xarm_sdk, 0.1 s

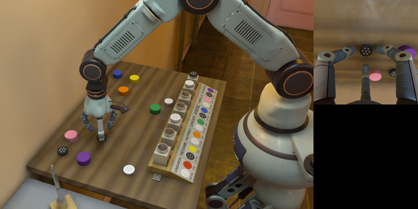R 547 34 892, 0 0 -100, 71 71 0, 52, tips 0 -33 147, 29 17 147, -30 17 147. Base. Camera 351 750 1570, 1 -79 -61, -100 -5 4
arm.set_servo_cartesian([547.5, 33.5, 891.7, 179.8, 0.2, 134.9])
arm.set_gripper_position(310)
arm.move_thumb(0.0, -33.5, 146.9)
arm.move_index(29.3, 16.9, 146.8)
arm.move_middle(-29.9, 16.9, 146.9)
base.move(0.0, 0.0, 0.0)

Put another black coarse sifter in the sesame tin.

arm.set_servo_cartesian([546.1, 33.8, 876.7, 179.7, 0.2, 134.9])
arm.set_gripper_position(244)
arm.move_thumb(0.0, -27.5, 146.9)
arm.move_index(24.3, 13.9, 146.8)
arm.move_middle(-24.9, 13.9, 146.9)
base.move(-0.2, 0.0, 0.0)
